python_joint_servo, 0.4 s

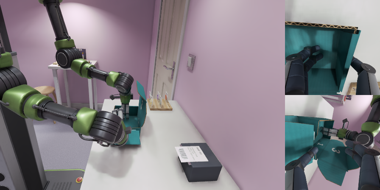R joints 18 -4 87 42 -80 -117, 455 -123 935, 11 98 -19, -30 21 93, 71, tips 0 -47 146, 12 41 147, -12 41 147. L joints -29 9 75 -39 -101 -65, 472 90 842, 5 4 -100, 5 100 4, 53, tips 0 34 146, 12 -40 146, -12 -32 147. Torso joints 757. Base. Camera 455 -699 1304, 12 91 -39, 99 -10 7
right.servo_j([0.306, -0.074, 1.522, 0.740, -1.399, -2.048])
right.gripper.move(0.071)
right.move_thumb(0.000, -0.047, 0.146)
right.move_index(0.012, 0.041, 0.147)
right.move_middle(-0.012, 0.041, 0.147)
left.servo_j([-0.505, 0.156, 1.311, -0.683, -1.758, -1.133])
left.gripper.move(0.053)
left.move_thumb(0.000, 0.034, 0.146)
left.move_index(0.012, -0.040, 0.146)
left.move_middle(-0.012, -0.032, 0.147)
torso.move(0.757)
base.move(0.000, 0.000, 0.000)

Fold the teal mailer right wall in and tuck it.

right.servo_j([0.308, -0.057, 1.487, 0.780, -1.412, -2.067])
right.gripper.move(0.061)
right.move_thumb(0.000, -0.037, 0.146)
left.servo_j([-0.518, 0.162, 1.257, -0.700, -1.739, -1.090])
left.gripper.move(0.030)
left.move_thumb(0.000, 0.017, 0.141)
left.move_index(0.012, -0.023, 0.145)
left.move_middle(-0.012, -0.017, 0.144)
torso.move(0.756)
